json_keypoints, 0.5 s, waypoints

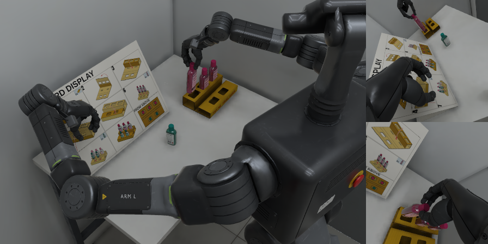R 617 -193 194, 0 0 -100, 99 13 0, 14, tips 15 29 125, 24 58 125, 6 58 126, -10 43 56, -22 42 51. L 556 268 191, -1 -2 -100, -23 97 -1, 32, tips 15 -23 125, 24 -70 125, 6 -71 125, -10 -40 66, -22 -39 60. Base. Camera -268 551 1074, 55 -44 -71, -62 -78 0
{"right": {"points": [617.4, -193.8, 314.0, 600.4, -195.5, 194.0, 634.4, -191.1, 194.0], "thumb": [15.3, 29.1, 124.7], "index": [23.9, 58.2, 125.2], "middle": [5.8, 58.4, 125.9], "ring": [-10.2, 42.8, 56.1], "little": [-22.0, 41.6, 51.2]}, "left": {"points": [557.5, 269.6, 310.6, 550.1, 293.2, 190.3, 562.4, 242.3, 191.0], "thumb": [14.9, -23.1, 124.6], "index": [24.0, -70.5, 125.0], "middle": [5.8, -70.6, 125.2], "ring": [-9.6, -40.1, 66.0], "little": [-21.7, -38.7, 59.6]}, "base": [0.0, 0.0, 0.000]}

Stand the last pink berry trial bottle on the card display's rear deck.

{"right": {"points": [613.5, -208.6, 306.0, 603.2, -208.1, 186.0, 623.7, -207.9, 186.0], "thumb": [15.4, 41.4, 121.6], "index": [22.7, 53.9, 123.8], "middle": [5.9, 51.1, 122.6], "ring": [-10.7, 42.4, 56.5], "little": [-21.4, 41.2, 51.6]}, "left": {"points": [558.2, 270.6, 310.9, 550.8, 294.2, 190.6, 563.1, 243.3, 191.3], "thumb": [14.8, -23.2, 124.6], "ring": [-9.6, -40.1, 66.2], "little": [-21.4, -38.9, 59.5]}, "base": [-0.1, 0.1, 0.000]}
